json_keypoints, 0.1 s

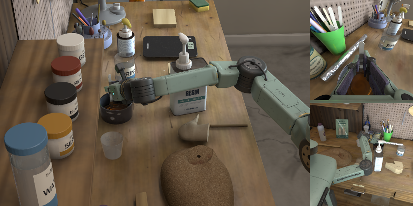R 822 -408 990, 41 -77 -48, -88 -48 1, 8. Base. Camera 760 1035 1980, -5 -81 -59, -100 6 0
{"arm": {"points": [772.4, -315.2, 1047.8, 834.4, -401.0, 989.7, 809.8, -414.4, 990.0]}, "base": [0.0, 0.0, 0.000]}

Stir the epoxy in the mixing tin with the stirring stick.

{"arm": {"points": [782.3, -275.7, 1048.1, 841.5, -363.5, 990.8, 823.9, -373.2, 990.9]}, "base": [-0.2, 0.1, 0.000]}
